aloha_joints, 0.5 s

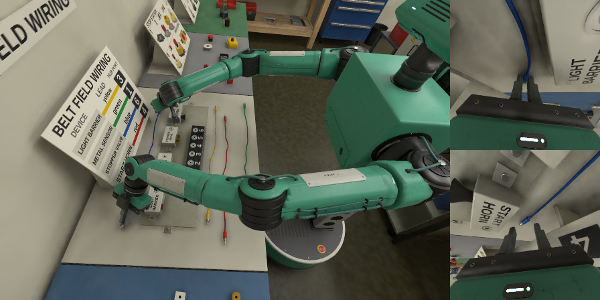R joints 77 17 -81 57 -141 88 -91, 836 -225 897, 39 -46 -79, 75 66 -2, 38. L joints 90 14 -119 44 -106 72 -81, 855 289 867, 30 50 -81, -86 51 -1, 10. Torso joints 604. Base. Camera 577 527 1591, -5 -61 -79, -100 -2 7
[1.574, 0.236, -2.068, 0.766, -1.858, 1.251, -1.421, 0.10, 1.352, 0.296, -1.407, 0.996, -2.456, 1.531, -1.590, 0.34, 0.604, 0.000, 0.000, 0.000]

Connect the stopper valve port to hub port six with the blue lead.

[1.574, 0.236, -2.068, 0.765, -1.858, 1.251, -1.421, 0.00, 1.343, 0.289, -1.415, 0.971, -2.469, 1.509, -1.581, 0.34, 0.604, 0.000, 0.000, 0.000]
